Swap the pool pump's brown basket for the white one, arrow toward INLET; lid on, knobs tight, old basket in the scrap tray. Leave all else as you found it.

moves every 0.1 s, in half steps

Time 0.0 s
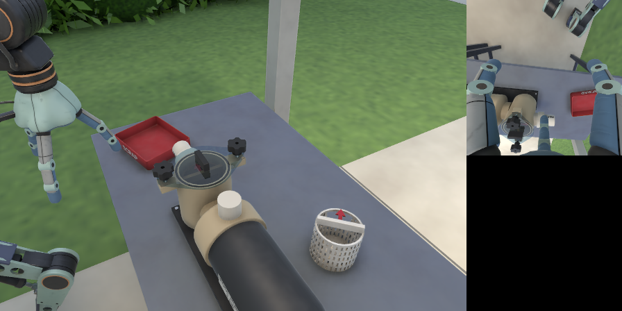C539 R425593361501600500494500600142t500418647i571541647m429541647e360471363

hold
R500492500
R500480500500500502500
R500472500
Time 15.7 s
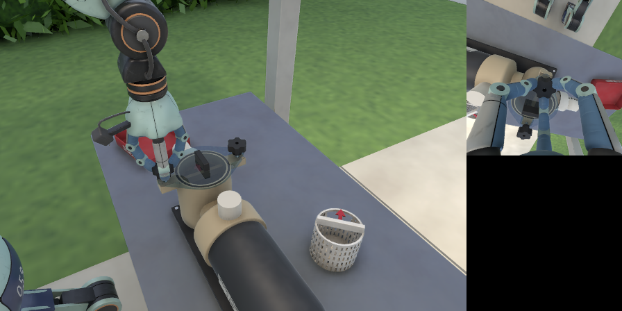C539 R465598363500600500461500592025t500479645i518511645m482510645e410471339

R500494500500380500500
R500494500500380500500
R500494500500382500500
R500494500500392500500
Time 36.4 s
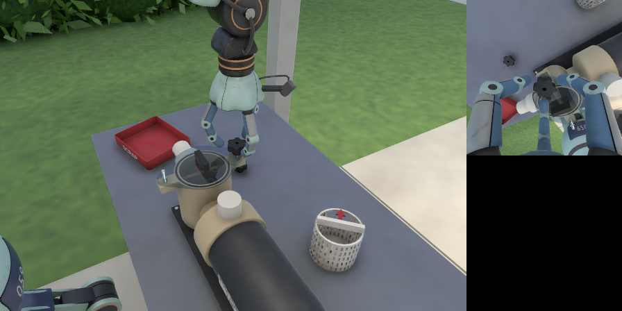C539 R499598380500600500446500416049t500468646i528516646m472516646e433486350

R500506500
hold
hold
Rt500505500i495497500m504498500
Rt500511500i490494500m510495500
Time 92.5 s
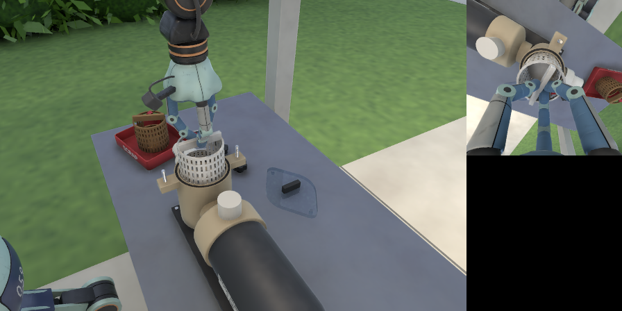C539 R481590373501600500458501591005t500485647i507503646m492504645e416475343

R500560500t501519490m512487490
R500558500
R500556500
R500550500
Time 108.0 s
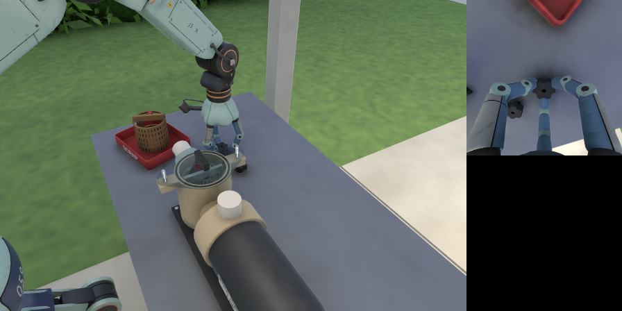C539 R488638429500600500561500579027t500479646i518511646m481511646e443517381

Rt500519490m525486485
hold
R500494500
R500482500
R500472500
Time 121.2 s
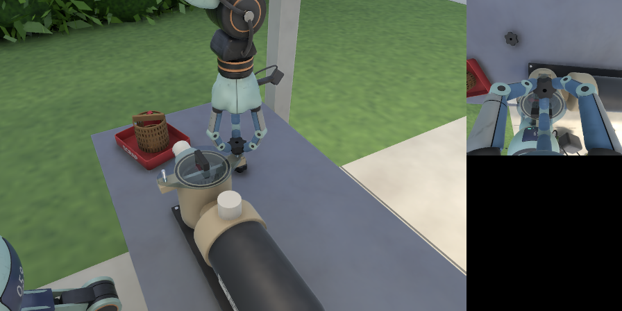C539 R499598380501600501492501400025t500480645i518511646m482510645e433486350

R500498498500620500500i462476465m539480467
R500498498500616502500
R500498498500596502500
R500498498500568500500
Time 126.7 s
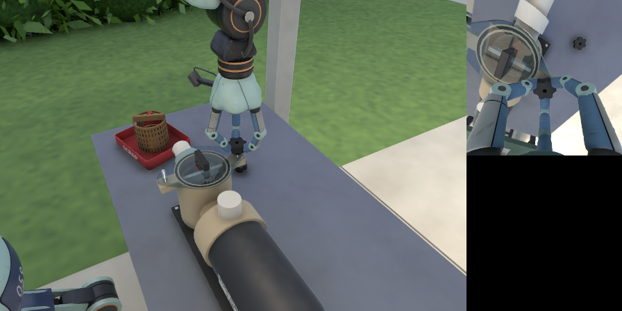C539 R499598380500600500593500537025t500480646i519509645m483512645e433486350

R502498500500618500500
R502498500500618500500
R502498500500620500500
R500498498500618500500
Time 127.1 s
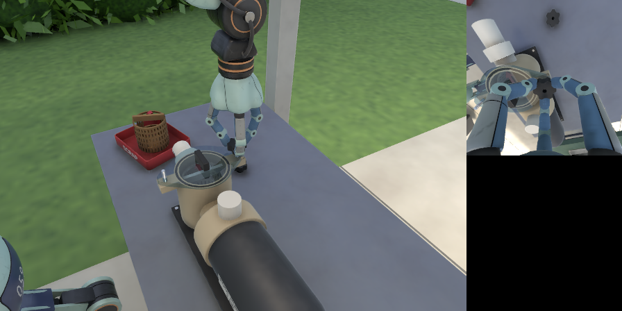C539 R499598380500600500587500450025t500480646i519509645m482511645e433486351

R500498498498618500500
R500498498498618500500i459482466m536475466
R500498498500618500500
R500498498500620500500
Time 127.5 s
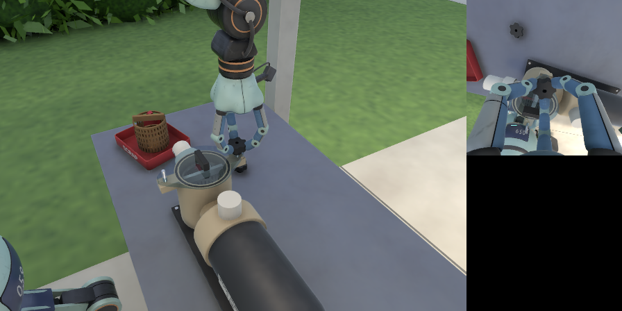C539 R499599380500600501515500401025t500480646i518509645m482511645e433486350

R498498498498618500500
R498498498498616500500
R498498500500610500500
R498498500500594500500
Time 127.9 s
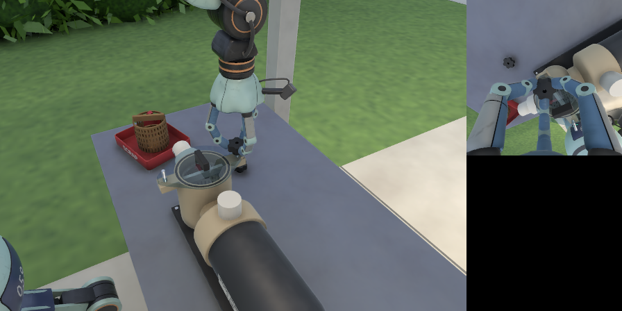C539 R499599380500600500435501424025t500480646i518510645m482511645e433486350

R498498500500556500500
hold
R498498500500502500500
hold
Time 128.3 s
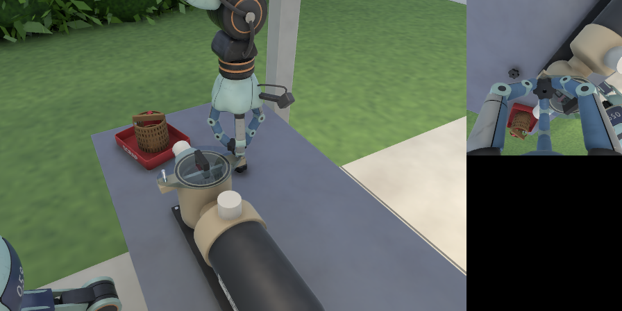C539 R499599380501600500418501443025t500480646i518510645m482511645e433486350

Rt500526485i468484477m531480477
Rt500509496i487495494m512492494
Rt500499500i501500500m499500500
R498498500500496500500t500497500i502502500m498501500
R498498500500486500500t500496500i504502500m496502500
R498500500500446500500t500490500i508506500m491505500
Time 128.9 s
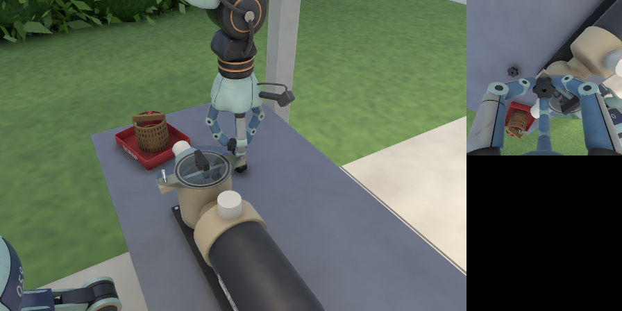C539 R499598380501600500424501435034t500475646i522512646m478512646e433486350

R500500500500404500500t500489500i508506501
R500500500500386500500t500492500i506504500m495503500
R500500500500382500500t500498500i503502500
R500500500500382500500i501500500
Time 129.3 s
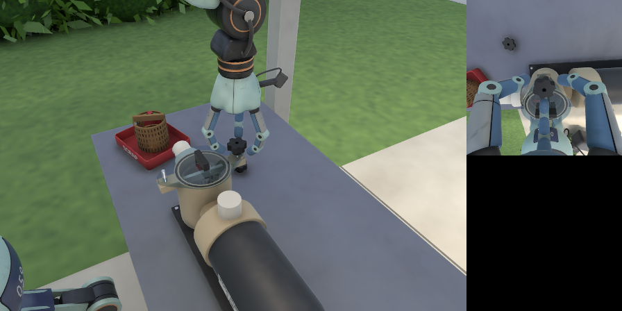C539 R499598380501600500488500401050t500466646i528516646m472516646e433486350

R500500500500382500500
R500500500500380500500
R500500500500382500500
R500500500500380500500m500500501
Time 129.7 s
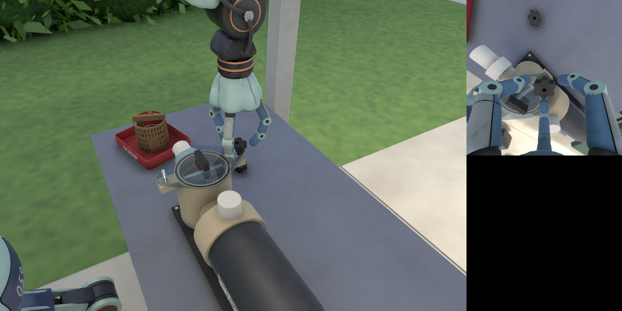C539 R499598380501600500578499437050t500467646i529516646m472516646e433486350

R500500500500380500500
R500500500500382502500
R500500500500380502500
R500500500500382500500
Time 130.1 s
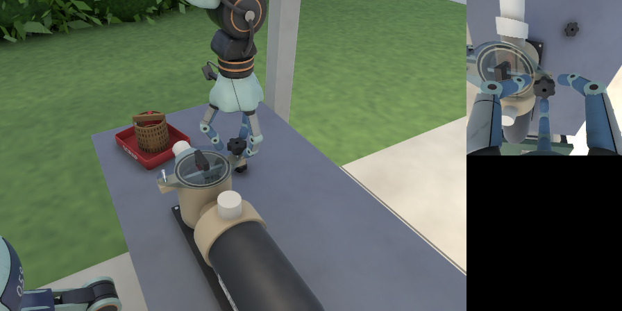C539 R499598380500600500598500522050t500467646i529516646m472516647e433486350

R500500500500382500500
R500500500500382500500
R500500500500380500500
R500500500500382500500
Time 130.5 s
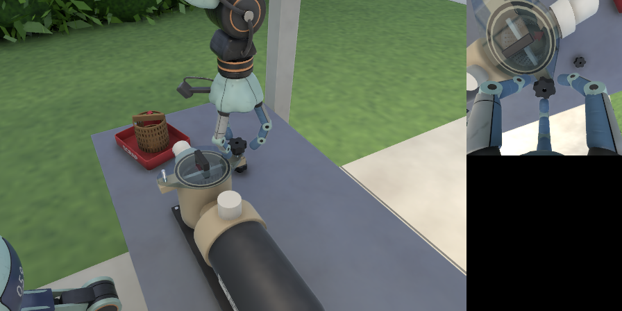C539 R499598380501600500554500584050t500467646i529516646m472516647e433486350

R500500500500382502500
R500500500500382502500
R500500500500380500500
R500500500500380500500
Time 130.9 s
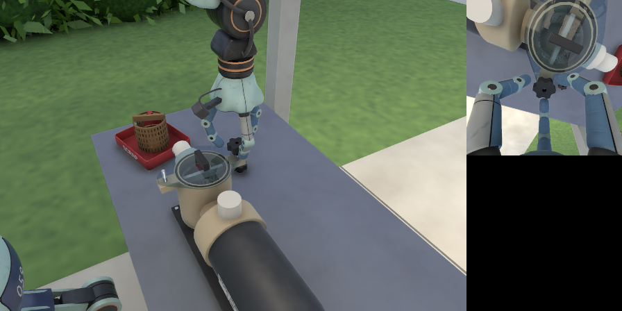C539 R499598380500600500458500591050t500467646i529516646m472516647e433486350

R500500500500382500500
R500500500500388500500
R500500500500404500500
R500500500500444500500
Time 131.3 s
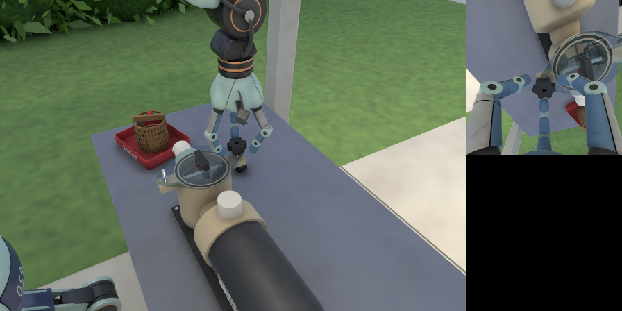C539 R499598380501600500407501537050t500467646i529516646m472516647e433486350

R500500500500480500500
hold
hold
Rt500505500i495498500m506497499
R500500500502502500500t500511500i490495500m511494499
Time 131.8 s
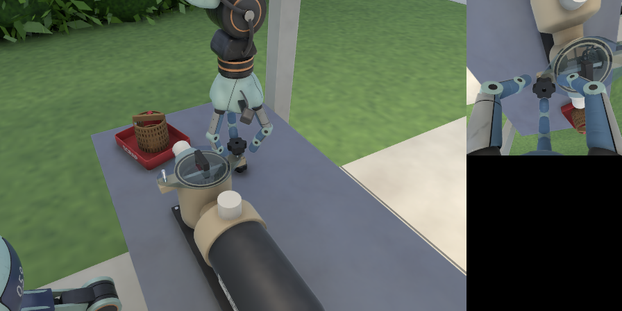C539 R499598380501600500406501533048t500468646i528516646m473516647e433486350

R500498500502506500500t500511500i490495500m511494500
R500498500500518500500t500511500i490494500m510494500
R500500500498556500500t500502499i497498498m503498498
R500502500500596502500t500513493i483490490m517489489
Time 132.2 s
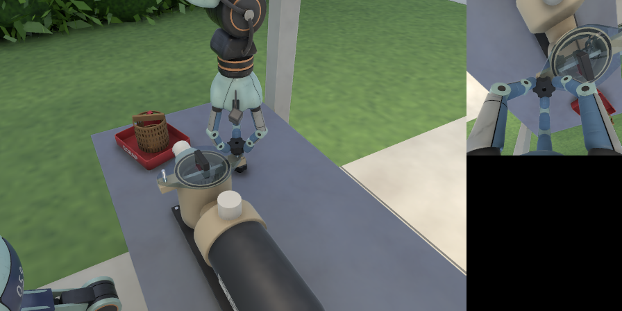C539 R499598380500600500420500560029t500477647i520511647m481512647e433486350

R500502500500616502500t500524486i469483478m530481477
R500500500500620500500t500533478i461478466m539476465
R500498500498620500500
R500498500498618500500i463479468m537476467
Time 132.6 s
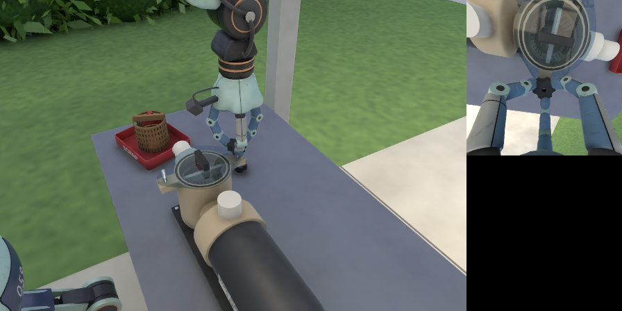C539 R499598380500600500497500600025t500479645i518511645m484512645e433486351

R500498500500618500500t500531480m536476467
R500498500500620500500
R500498500500618500500
R498498500500618500500
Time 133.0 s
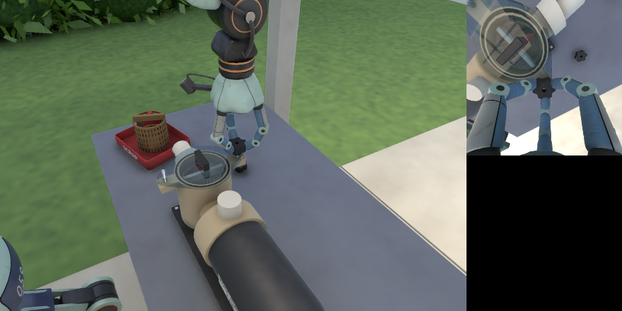C539 R499599380500600500576500565025t500479645i518511645m483512645e433486350

R498498500500620500500
R500498500500620500500
R500498500500622500500m536475467
R500498500500618500500
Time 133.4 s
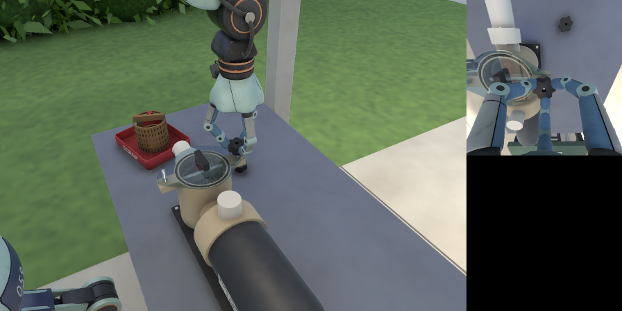C539 R499599380500600501598500481025t500479645i518511645m483512645e433486350

R498498500500620500500
R498498500500620500500
R500498502500618502500
R500498502500618502500m535474467
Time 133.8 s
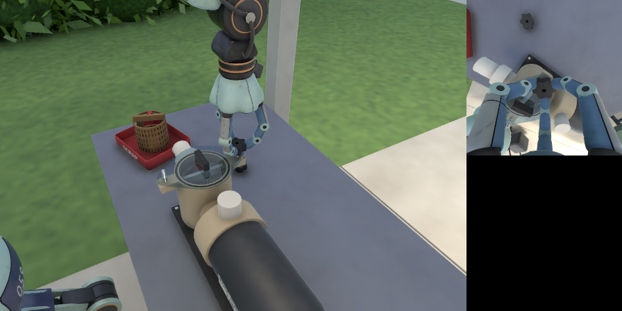C539 R499599380500600500546501411025t500479645i518511645m483512645e433486350

R500498500498618500500
R500498502498618500500
R500498502500620500500
R500498500500616500500t500528483i466481473m532475472
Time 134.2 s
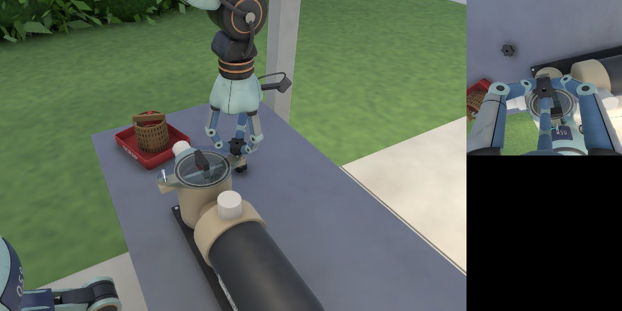C539 R499599380500600500460500408025t500479645i519509645m484512645e433486350

R500498500500610500500t500531480i462480468m534473467
R502498500498592500500m533472467
R502498500498556500500i460482468m531471468
R502498500500520500500i459483468m531470468
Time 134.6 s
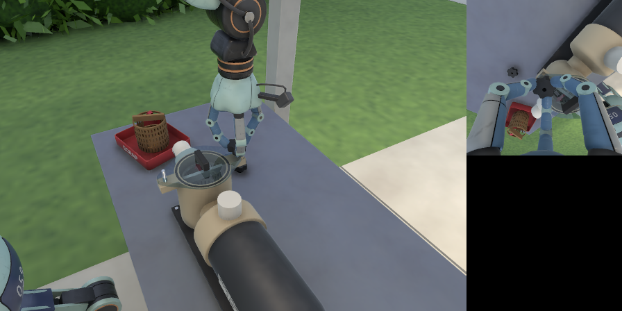C539 R499599380500600500419500442025t500479645i520508645m486513645e433486351

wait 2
Rt500517491i476490487m520483486
Rt500499500i500499500m501500500
R502498498t500498500i501501500m498501500
Rt500496500i502502500m496501500
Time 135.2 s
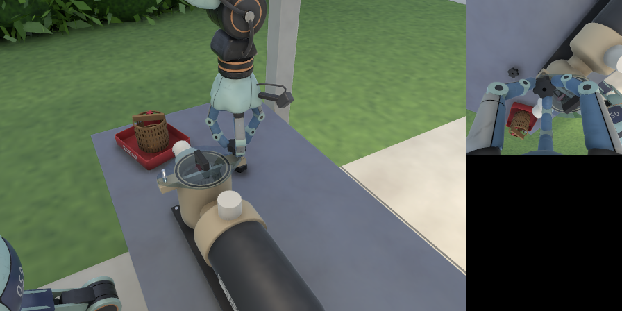C539 R499598380500600500418500442031t500477645i522509646m484516646e433486351

Rt500491500i506505500m490503500
Rt500490501i507507501m488502501
Rt500494501i505505501m489502501
Ri502503501m494500501
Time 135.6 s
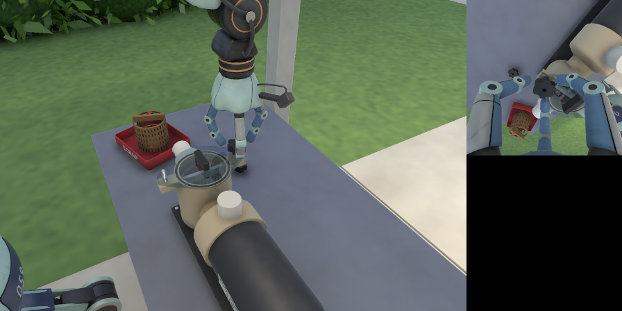C539 R499598380500600500418500442049t500468646i528515646m472517646e433486350

Rm498499500
Rt500499500m500499500
Ri500501500
hold
R500490500500498500500
R500470500500494500500
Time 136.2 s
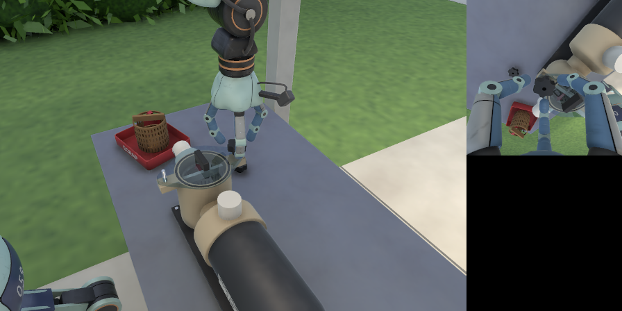C539 R499597380500600500419500441050t500467646i528517647m471517646e433486350

R499458506500478500500
R499458514500458500500
R503470533500438500500t500500501
R505492554500422500500
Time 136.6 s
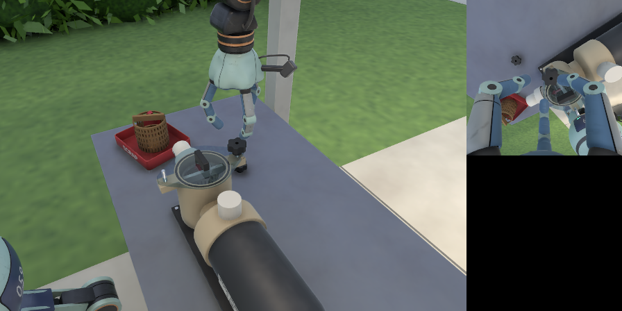C539 R499589385500600500446500416050t500467647i528517647m471517646e430484350

R503514568500412500500
R503532570502408500500
R504546566502404500500
R505556561502400500500
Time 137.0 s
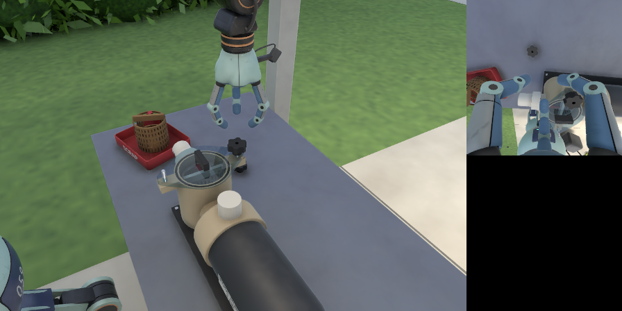C539 R500595399500600500504500400050t500467647i528517647m471517646e435490358

R503562552502400500500
R503568544502402498500
R503572535502404498500
R500578527500402500500
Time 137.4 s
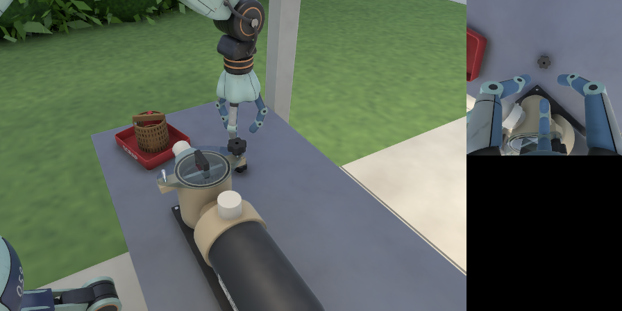C539 R500612409500600500577500436050t500467647i528517647m471517646e441500366

R502580519500402500500
R501580513502402500500
R501572506502414500500
R500556502502432498500
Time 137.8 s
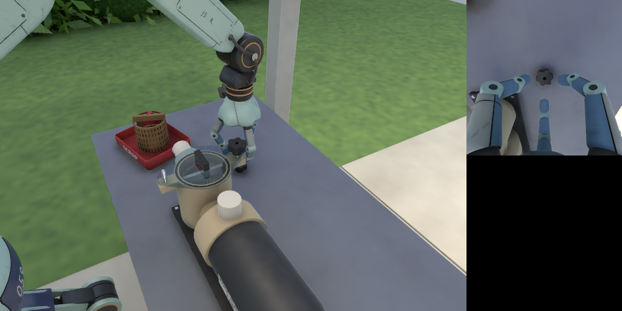C539 R500627412500600500600500492050t500467647i528517647m471517646e446510371

R500534500502458498500
R500514498500482500500
hold
hold
hold
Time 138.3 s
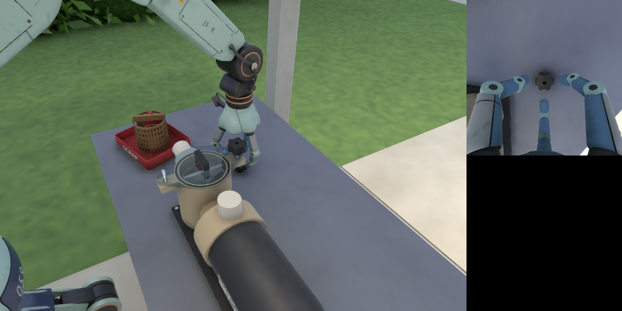C539 R500632411500600500599500512050t500467647i528517647m471517646e447512372

R502512500
R502524500
R502528500
R500522500
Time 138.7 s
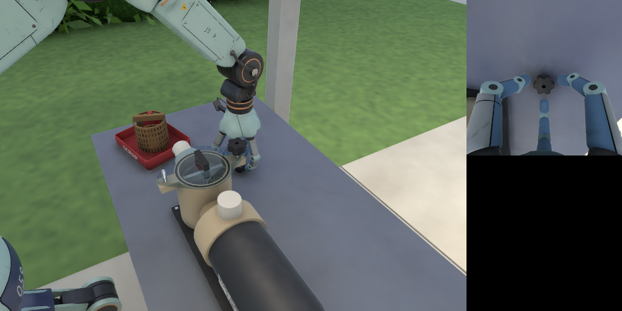C539 R501635412500600500599500512050t500467647i528517647m471517646e448515372

R500514500
R500504500
hold
hold
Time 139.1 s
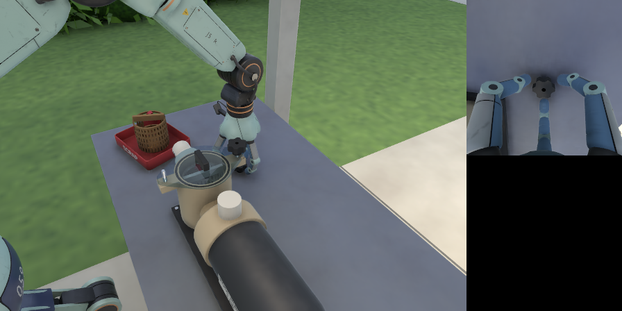C539 R501638412500600500599500512050t500467647i528517647m471517646e449516373

Rt500513500i490494500m510494500
hold
Rt500509500i490494500m510494500
Rt500507497i492495497m508496497
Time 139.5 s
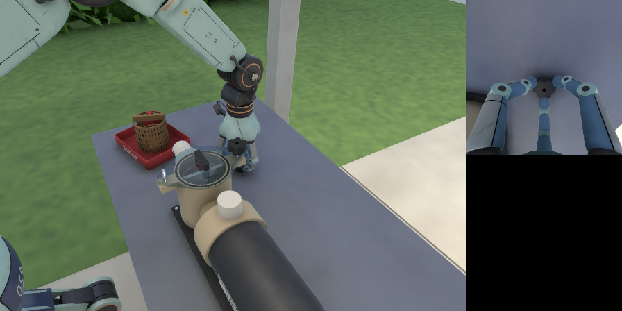C539 R501637412500600500599500512031t500478647i520512647m479512647e449516373

Rt500514493i484490491m516491491
Rt500521489i475486484m525486484
hold
Rt500520490i475487485m525485485
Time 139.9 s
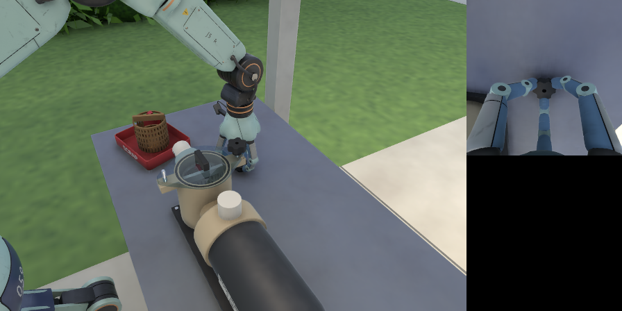C539 R501638412500600500599500512026t500480646i518510646m481511646e449516373

hold
hold
hold
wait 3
R500494500
